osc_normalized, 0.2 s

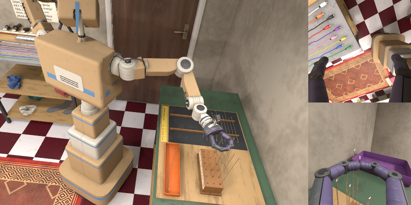R -109 -869 306, -64 -77 0, -77 64 3, 0, tips 0 -6 130, 0 5 130. L 349 467 245, 0 0 -100, -1 -100 0, 126, tips 0 75 146, 0 -74 147. Base. Camera -744 -770 1030, 68 28 -68, 46 -88 9

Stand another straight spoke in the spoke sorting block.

[0.001, -0.003, -0.073, 0.000, 0.000, 0.000, 1.00, 0.000, 0.000, 0.000, 0.000, 0.000, 0.000, 0.000, 0.000, 0.000, 0.000, 0.000, 0.000, -1.00, 0.000, 0.000, 0.000, 0.000, 0.000, 0.000, 0.000, 0.000, 0.000]
